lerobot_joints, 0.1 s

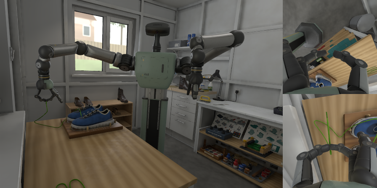R joints 126 61 -145 67 -84 19 -43, 465 -636 961, -14 -8 -99, -65 76 4, 0, tips 0 -8 130, 23 78 145, 0 5 132, -23 84 143. L joints 140 50 -126 128 -75 26 -18, 417 259 1045, -1 1 -100, 100 0 -1, 15, tips 0 17 129, 23 -102 129, 0 -16 131, -23 -103 129. Torso joints 714. Base. Camera 1380 124 1216, -97 -17 -17, -18 98 5
{"right_j1.pos": 125.6, "right_j2.pos": 61.0, "right_j3.pos": -145.0, "right_j4.pos": 66.6, "right_j5.pos": -84.0, "right_j6.pos": 19.4, "right_j7.pos": -43.3, "right_grip.pos": 0, "right_thumb_x.pos": 0.0, "right_thumb_y.pos": -8.3, "right_thumb_z.pos": 130.0, "right_index_x.pos": 23.0, "right_index_y.pos": 78.1, "right_index_z.pos": 145.1, "right_middle_x.pos": 0.0, "right_middle_y.pos": 5.3, "right_middle_z.pos": 132.0, "right_ring_x.pos": -23.0, "right_ring_y.pos": 84.1, "right_ring_z.pos": 142.5, "left_j1.pos": 139.7, "left_j2.pos": 49.9, "left_j3.pos": -126.5, "left_j4.pos": 128.4, "left_j5.pos": -75.2, "left_j6.pos": 26.0, "left_j7.pos": -18.2, "left_grip.pos": 12, "left_thumb_x.pos": 0.0, "left_thumb_y.pos": 17.1, "left_thumb_z.pos": 129.0, "left_index_x.pos": 23.0, "left_index_y.pos": -102.3, "left_index_z.pos": 129.4, "left_middle_x.pos": 0.0, "left_middle_y.pos": -15.5, "left_middle_z.pos": 130.7, "left_ring_x.pos": -23.0, "left_ring_y.pos": -102.6, "left_ring_z.pos": 129.3, "t1.pos": 714.0, "forward.pos": 0.0, "left.pos": 0.0, "turn_left.pos": 0.0}

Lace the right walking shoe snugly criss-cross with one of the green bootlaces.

{"right_j1.pos": 128.6, "right_j2.pos": 60.6, "right_j3.pos": -144.2, "right_j4.pos": 75.9, "right_j5.pos": -84.1, "right_j6.pos": 20.8, "right_j7.pos": -19.0, "right_grip.pos": 0, "right_thumb_x.pos": 0.0, "right_thumb_y.pos": 1.7, "right_thumb_z.pos": 123.4, "right_index_x.pos": 23.0, "right_index_y.pos": 78.5, "right_index_z.pos": 145.0, "right_middle_x.pos": 0.0, "right_middle_y.pos": -10.8, "right_middle_z.pos": 121.2, "right_ring_x.pos": -23.0, "right_ring_y.pos": 81.3, "right_ring_z.pos": 143.5, "left_j1.pos": 139.8, "left_j2.pos": 49.8, "left_j3.pos": -126.4, "left_j4.pos": 128.4, "left_j5.pos": -75.2, "left_j6.pos": 26.0, "left_j7.pos": -18.3, "left_grip.pos": 12, "left_thumb_x.pos": 0.0, "left_thumb_y.pos": 16.9, "left_thumb_z.pos": 129.0, "left_index_x.pos": 23.0, "left_index_y.pos": -102.2, "left_index_z.pos": 129.5, "left_middle_x.pos": 0.0, "left_middle_y.pos": -16.2, "left_middle_z.pos": 130.9, "left_ring_x.pos": -23.0, "left_ring_y.pos": -102.0, "left_ring_z.pos": 130.1, "t1.pos": 713.1, "forward.pos": -0.1, "left.pos": 0.0, "turn_left.pos": 0.0}
